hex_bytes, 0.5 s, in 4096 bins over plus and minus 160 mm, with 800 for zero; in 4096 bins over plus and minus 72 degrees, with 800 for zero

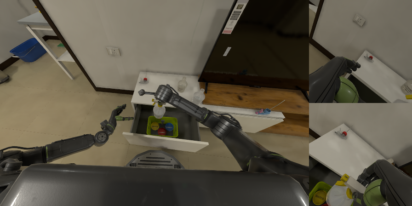R 36 542 390, 0 100 -1, 12 1 99, 14, tips 15 28 125, 20 57 126, 4 57 125, -12 56 121, -27 54 109. L -174 600 342, 79 34 51, 54 -1 -84, 96, tips 15 11 123, 21 -104 125, 4 -104 125, -13 -105 122, -28 -102 104. Base. Camera 1140, 0 82 57, 100 0 0

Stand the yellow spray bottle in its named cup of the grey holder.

93F89ABEB800800800FF3800800800800800800800800800800800800800800800800800800800800800000800800800800800800800800800800800800800800800800800800
